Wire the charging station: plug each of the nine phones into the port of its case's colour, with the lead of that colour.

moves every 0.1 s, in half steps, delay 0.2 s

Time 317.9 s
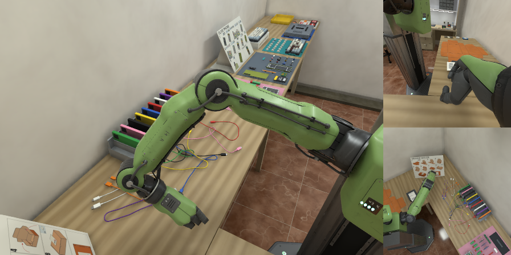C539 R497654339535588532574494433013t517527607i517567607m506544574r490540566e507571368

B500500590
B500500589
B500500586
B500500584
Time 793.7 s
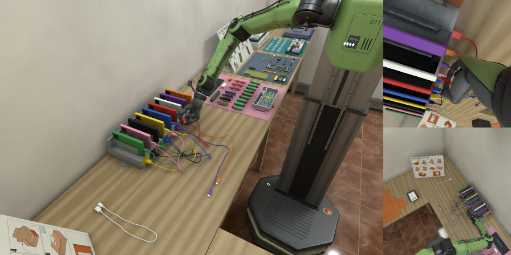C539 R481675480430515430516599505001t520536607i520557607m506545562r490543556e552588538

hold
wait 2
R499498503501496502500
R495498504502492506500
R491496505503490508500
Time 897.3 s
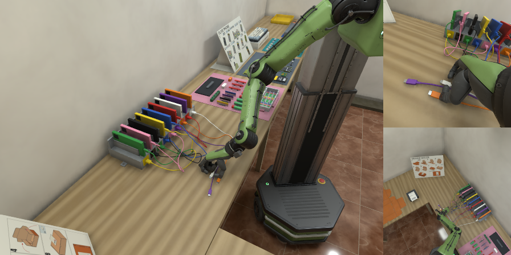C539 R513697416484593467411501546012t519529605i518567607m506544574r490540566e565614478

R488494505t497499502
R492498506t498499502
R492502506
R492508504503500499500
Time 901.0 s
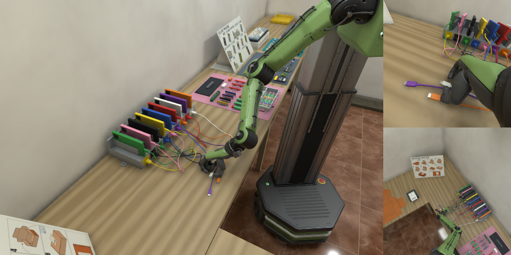C539 R512697416483593468412500548013t517527606i517566608m506544574r490540566e565614479

R487500507
R487502507
R489502507t500501500
hold
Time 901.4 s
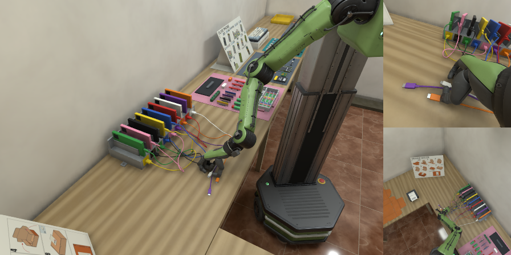C539 R510697417482593467412500548013t517527606i517566608m506544574r490540566e564613479

R494504505
R497508503
R497510503503500499500
R497510503
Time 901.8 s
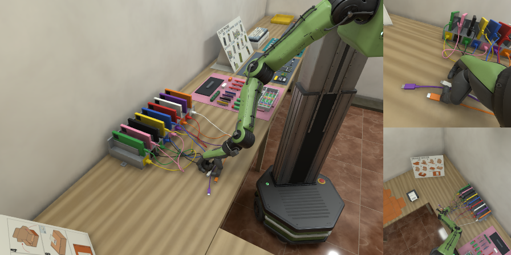C539 R510697417482593467412500548012t518528606i517566608m506544574r490540566e564613479

R497510503t499500501
Rt499500502i500501500
hold
Rt498499502
R497504501
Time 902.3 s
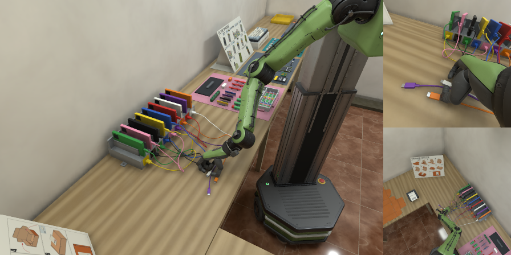C539 R510697417483593467412500547012t519529605i518567607m506544574r490540566e564614479

R501500498t497498503
R503498499t497497503
R505496497t497495503i500499501
R503494499t496494503
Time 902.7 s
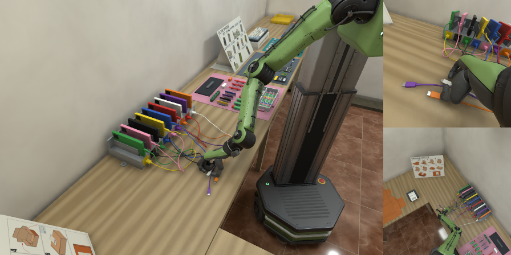C539 R511697417483593467412500548009t519531605i517567607m506544574r490540566e565614479

R498492499499500502500t496493503
R492492504t497493503
R489496507499500502500t498493502
R489498509499500502500
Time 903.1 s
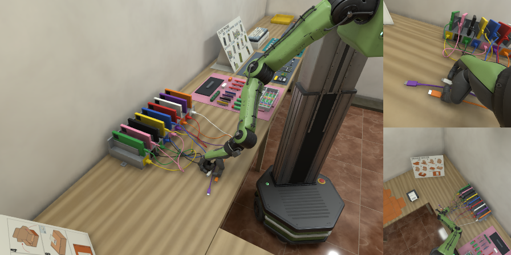C539 R511696417482593467412500548013t516527607i517567608m506544574r490540566e564613480

R488500511t500497501
R488500511499500502500
R488500511497500501500t500501500
R486500510t500502499
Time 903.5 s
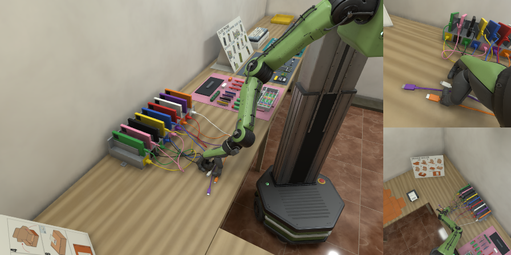C539 R509696418481592466412500547017t516523608i517567608m506544574r490540566e563613480

R484500510t500503499
R487500508499500502500t500504499
R487500508t500504499
hold
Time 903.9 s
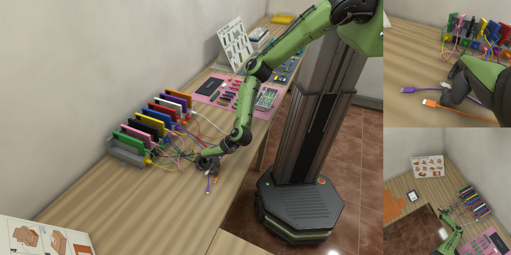C539 R506696420481592465412500548015t517525607i517567608m506544574r490540566e562612481

Rt500502499
hold
Rt501500500
hold
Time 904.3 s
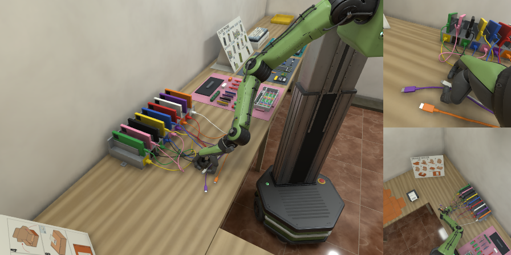C539 R505696421480592465412499548012t517528606i517567608m506544574r490540566e562611481

Rt500499500
hold
R500498500
R503496499498500499500
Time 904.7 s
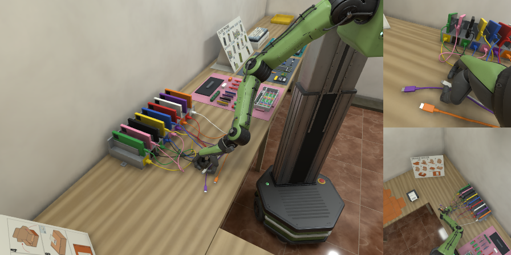C539 R505696421480592465412499548013t517528606i517567608m506544574r490540566e562611481

R504494499
R499496502
R494498505500500500500
R491500508
R493502508498500499500
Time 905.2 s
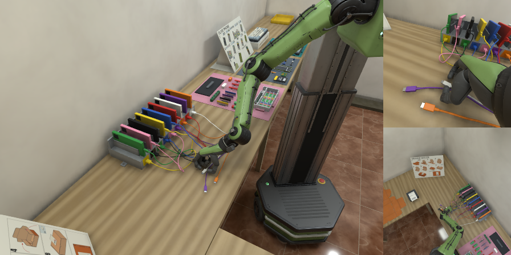C539 R505695421480591464412499548013t517527606i517567608m506544574r490540566e562611482

R491502508
R491500508499500502500
R491498508
R493500508
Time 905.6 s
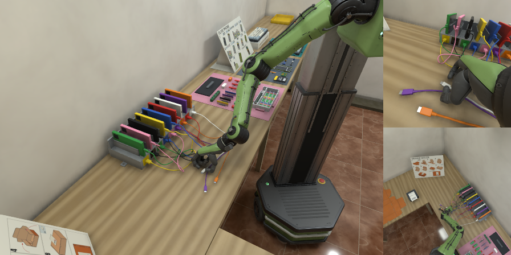C539 R504696422480591463412499548013t517527606i517567608m506544574r490540566e561610483

R494500505498500499500
R497500501
hold
hold
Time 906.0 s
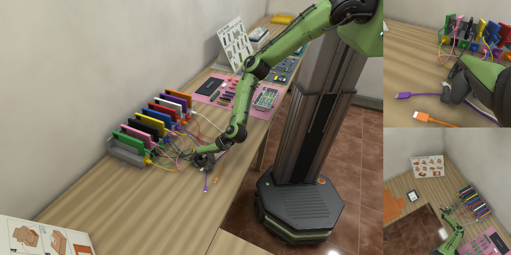C539 R502696423479590463412499547013t517527606i517567608m506544574r490540566e561610483

R502500501500512500500
R502500501497524501500
R504500501496532501500
R504500501496530501500
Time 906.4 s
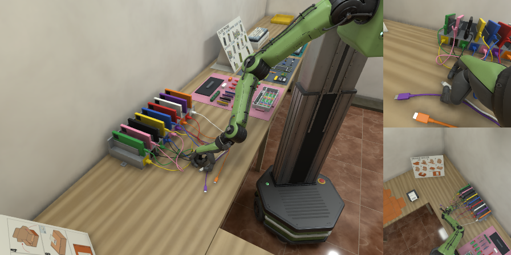C539 R502696423477590464415499552013t517527606i517567608m506544574r490540566e562611481

R505502504497520501500
R503504503500508500500
R501506504
R499504504
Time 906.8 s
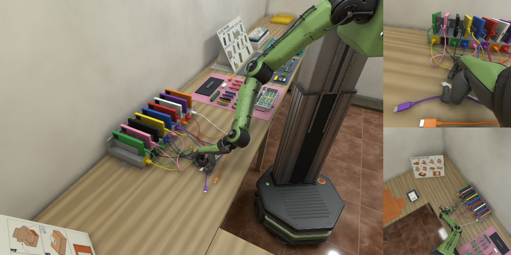C539 R503696424470589466425500566013t517527606i517567608m506544574r490540566e563613479

R499504504
R497504503
R497506501503500499500
R500510500
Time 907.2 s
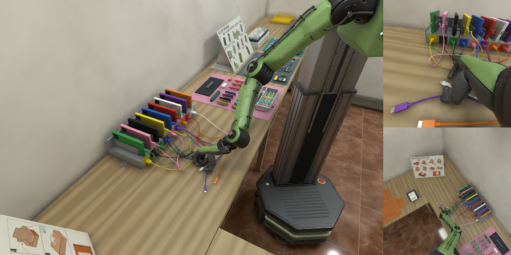C539 R502697425470589466425500566013t517527606i518566608m506544574r490540566e564613478

Rt500500501
Ri499501500
R499508502501500498500
hold
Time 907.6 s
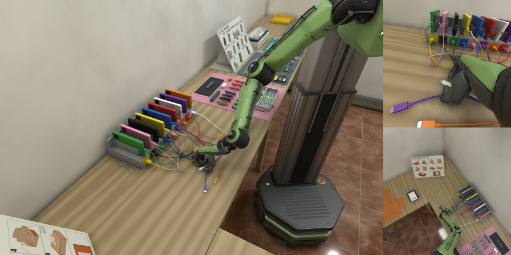C539 R503697425471590467425500566012t518528605i517567607m506544574r490540566e564613477

Rt500503501i500497501
R497510501t500504501i501490501
hold
Ri500496501
Ri500497501
Rt499502501
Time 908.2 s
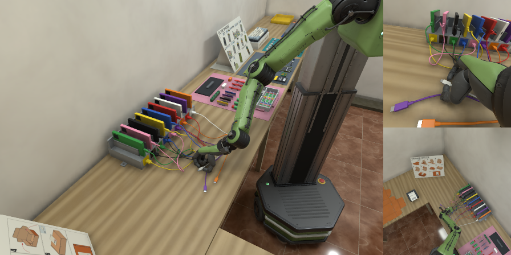C539 R503697424471590467425500566005t518531605i518558607m506544574r490540566e564614477

Rt499503501
Rt499502501i500501501
Rt499508497i501493497m500500499r500500499
R497508503t501517491i503485491m500500497r500500497
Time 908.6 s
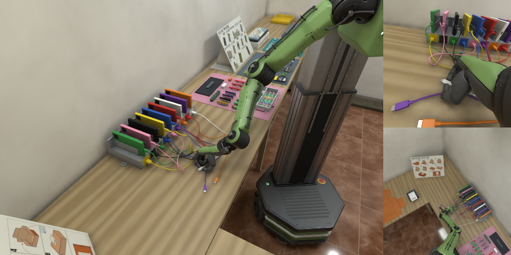C539 R503697424471590467425500566003t519533606i519558607m507544574r490540566e564614477

Rt501522487i504480487
R497504503500500500500t501521488i504481488m500500497r500500497
R497502503m500500497r500500497
R497498503t501520489i503482489m500500497
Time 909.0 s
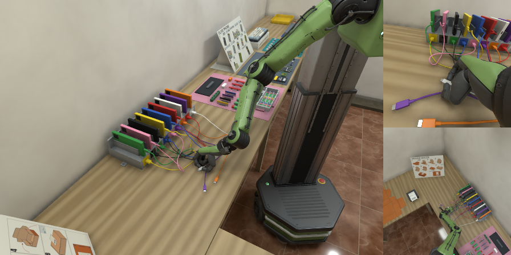C539 R503697424471590467425500566001t519534605i519557606m507544571r490540563e564614477

R495494503497498501500t501519489i503483489m500500497r500500497
R487482494494498505500t501518490i503484490m500500497
R483470482494500506500t501515492i502485492m500500497r500501497
R482464478494500506500t500510495i501489495m500500497r500501497
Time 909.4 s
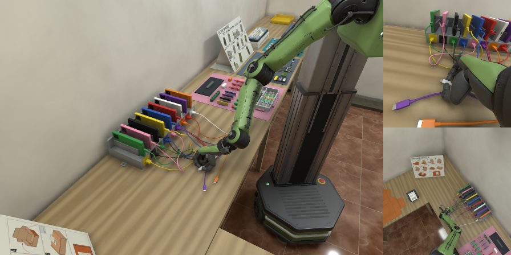C539 R502697425470589466425500566001t518535606i519557608m507544567r490540559e563613479

R484464478494500506500t500506497i501493497m500500497
R489476488t500505498i501494497r500501498
R497490497497500501500i501495497m500501499r500502500
Rt501504498m500501501
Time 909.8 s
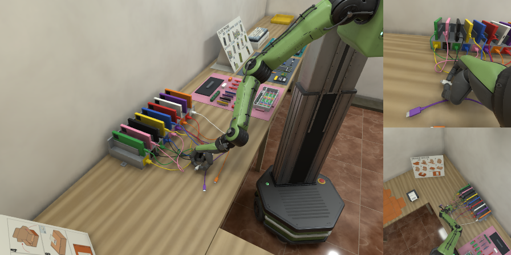C539 R498690420466586462425500566001t517534607i518557609m507544563r490541556e560610478

Ri501496498m500500502r500500502
R500500500t501503499m500499503r500499503
Rm500499503
Rr500499502
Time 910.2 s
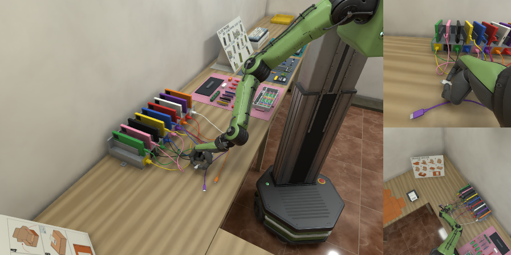C539 R498689420466586462425500566001t518534607i519557609m507544565r490542558e560610478

Rm500500502
Rr500500501
hold
hold
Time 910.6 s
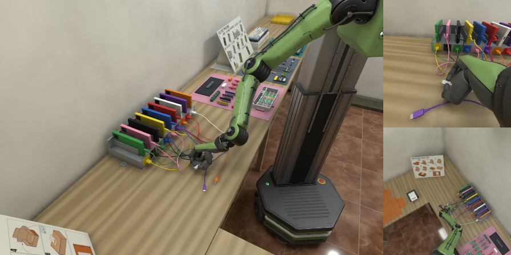C539 R498689420466586462425500566001t518534607i519557609m507544567r490541559e560610478

R510478503507496504500t500504498i500496498
R521454507515490507500t501507497i501494497m500500499r500500499
R543434511522482509500i501493496m500500497r500501498
R564428516529478509500t501508496i502492495r500501497
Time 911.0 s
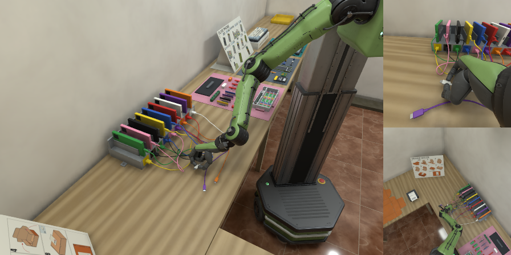C539 R499686421465587464424496564001t517534607i518557609m507544568r490542560e558608481

R586434520530474505500t501509496i502491495m500500497
R601446525527472500500t501511495i502490494m500501498r500501498
R608462529523470494500t501512494i501489493
R609474532520470489500t501513493i501487492m500501499
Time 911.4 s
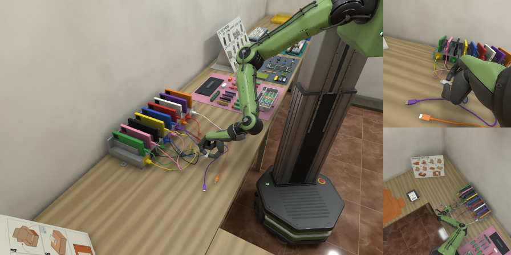C539 R516672425467591476414480546001t517534607i520557609m507544564r490543557e553599490

R601486533515472486500t502514493
R589494530511476485500
R570498524509482486500
R553500517505486489500
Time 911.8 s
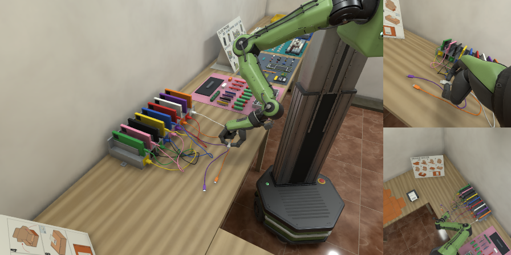C539 R535668431477595481406483528001t517535607i520557609m507545563r490543556e551593497

R531500509t501509495i500490494
R513502504501498496500t501506497i500493496
Ri500493496
hold
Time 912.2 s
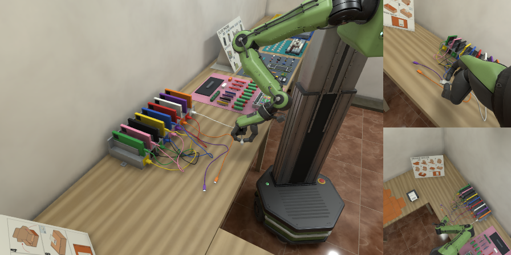C539 R544667435484597482403488520001t517535607i519557609m507545563r490543556e552592500

R501500498
hold
B500500499
B500500491
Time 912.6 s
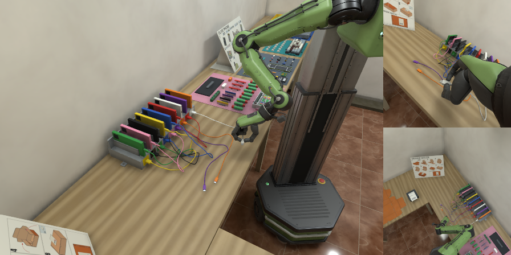C539 R545668434485597482403488520001t518534607i519557609m507545563r490543556e552592500

B500500477
R499500502 B500500460
R499500504500500500500 B500500447
B500500436
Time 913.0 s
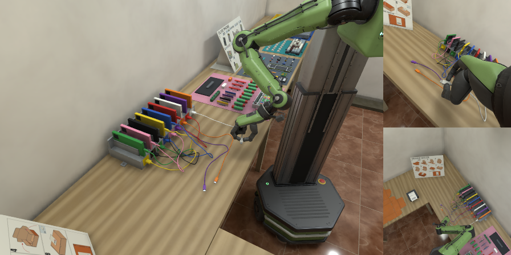C539 R543668439484597483404488524001t518534607i519557609m507545563r490543556e553592506

B500500429
R500498502 B500500424
B500500423
B500500426
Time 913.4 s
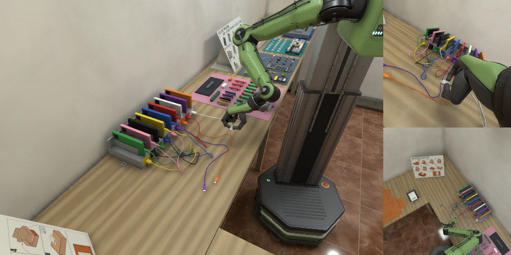C539 R535668463481597487410488541001t518534607i519557609m507545563r490543556e557592528

B500500431
B500500439
R502500498 B500500450
B500500464
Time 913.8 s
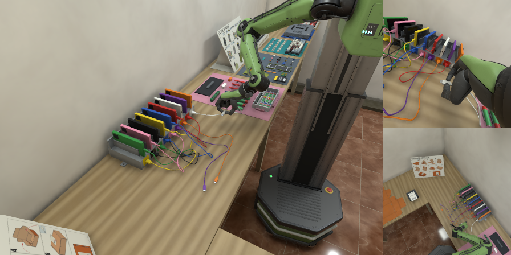C539 R531668491478597491420488559001t518534607i519557609m507545563r490543556e566592548

B500500479
R499498496
hold
hold
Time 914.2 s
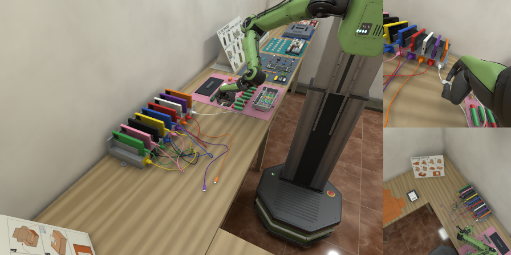C539 R532668503478597493426488566001t518534607i519557609m507545563r490543556e571592555

hold
hold
R500494492505492497500
R500490482513482493500
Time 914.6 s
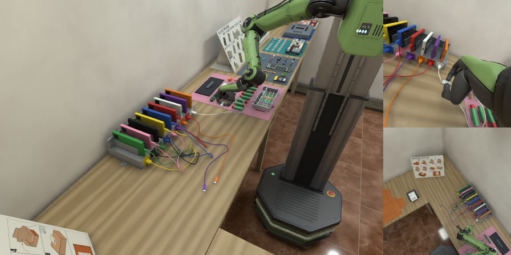C539 R532668502478597493426488566001t518534607i519557609m507545563r490543556e571592555

R500484471522472491500
R501480467528464487500
R504476464529460485500
R510476463531458485500
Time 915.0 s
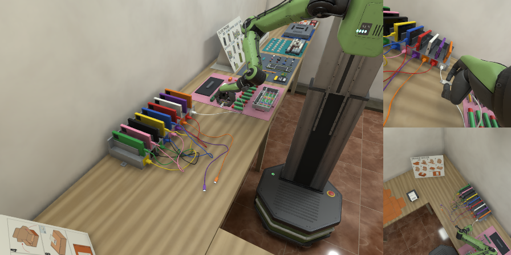C539 R532665498484599503414485550001t518534607i519557609m507545563r490543556e570594552

R514478464531456483500
R519480467531456483500
R524482472530456481500
R529484475530454481500
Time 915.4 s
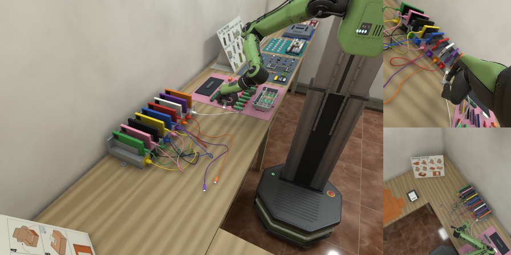C539 R534661492492598519403488522001t518534607i519557609m507545563r490543556e570599549

R530486479528454481500
R531488485528454481500
R531492491529454483500
R532494497529454483500
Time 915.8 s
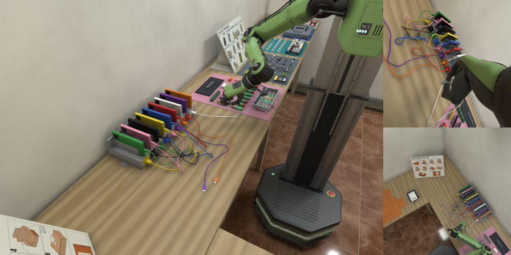C539 R540657488495593537401500489001t518534607i519557609m507545563r490543556e572603546

R529496501529454483500
R528496506529454485500
R525498511529454485500
R522498515530454487500
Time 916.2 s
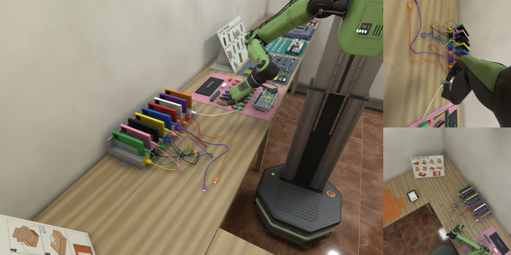C539 R546655488491584554410517459001t518534607i519557609m507545563r490543556e575605547

R519498518530454487500
R517500521530454487500
R512500524530454489500
R508502525531454491500
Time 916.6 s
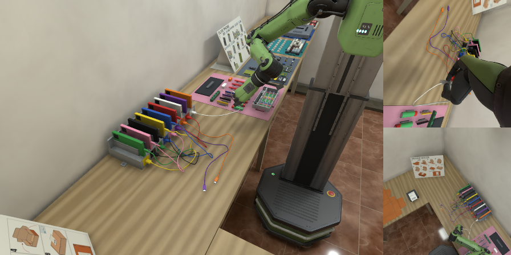C539 R550654492478572566430535438001t518534607i519557609m507545563r490543556e577604549

R502502524531454491500
R497504523531454491500
R491504523531454493500
R487504524531452493500
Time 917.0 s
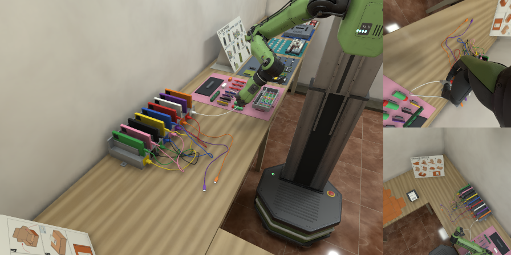C539 R550654497460559570456554429001t518534607i519557609m507545563r490543556e576600553

R483504522530452495500
R480506519530452495500
R476506514528452496500
R474508510528452496500
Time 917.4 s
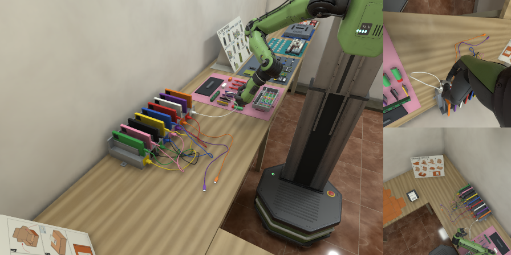C539 R546654501439546564483571432001t518534607i519557609m507545563r490543556e573593556

R469508507528452496500
R466510506528452498500
R463510500526450498500
R460512497524450498500
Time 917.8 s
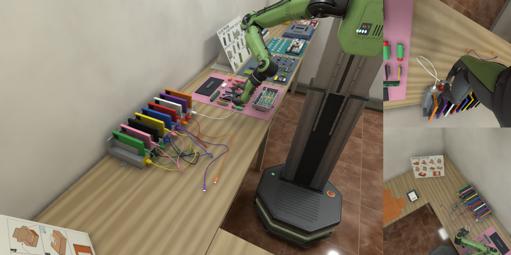C539 R538656503418536545509585449001t518534607i519557609m507545563r490543556e568586556

R457512491524450498500
R454512488522448499500t500507496
R449514485523448501500
R446516482521448501500
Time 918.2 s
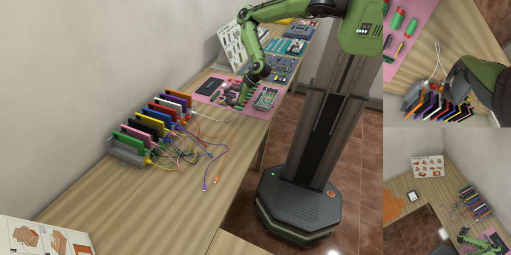C539 R529658500407531519525592471001t518534607i519557609m507545563r490543556e561579554

R441516477519448502500t501507497
R433516475519446504500
R421518471516446507500
R415518468512448507500
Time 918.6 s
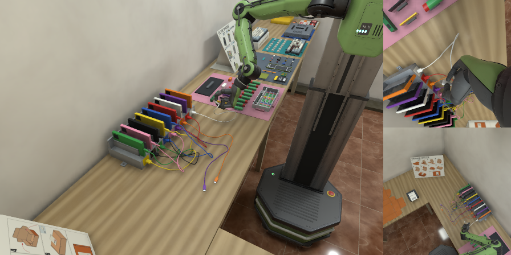C539 R518661496405529491530595492001t517534607i519557609m507545563r490543556e556574551

R413516469504452509500t501509496i501491495
R416514474500458510500t502510495i502490494
R430512483496466511500t501511494i502489493
R448508489496474509500t502513493i503488492
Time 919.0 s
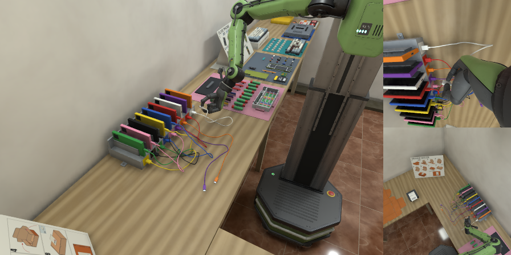C539 R501665488412525460523597508001t517534607i518557609m507545563r490543556e556577549

R474504494497486505500t502514493i503487492
Rt502512494i503489493
Rt501508496i502492495
Rt501506497i500493496
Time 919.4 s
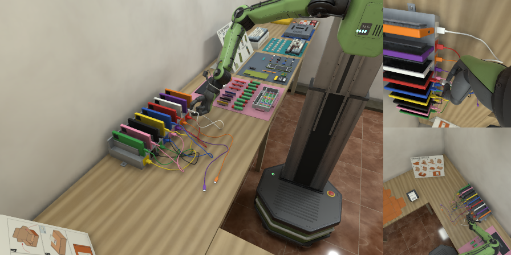C539 R492666486418519446517598510001t517534607i518557609m507545563r490543556e557580549

hold
hold
hold
hold
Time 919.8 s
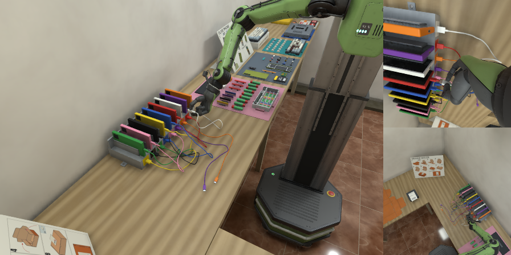C539 R492666486418519446517598509002t518534607i519556609m507545563r490543556e557581549

R500500500
hold
hold
hold
hold
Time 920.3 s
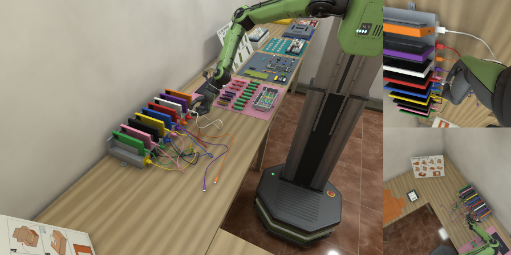C539 R492666486418519446517598509002t518534607i519556609m507545563r490543556e557581549

R488506501499498504500
R476514502498498509500
R469522501496498511500
R471526499496496511500
R470528497496496511500
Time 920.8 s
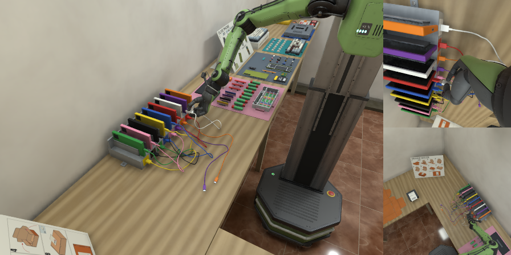C539 R488668486418514445512599508002t518534607i519556609m507545563r490543556e561588549

R472524496494498510500
R475518498494500508500
R479512499495500505500
R485508497497500505500
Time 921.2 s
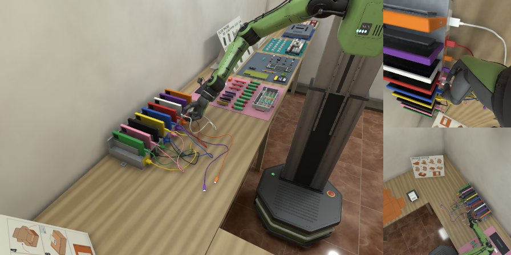C539 R482673486418507443505600505002t518534607i519556609m507545563r490543556e565598545

R491504496
R497500495
R499498494498500500500
hold
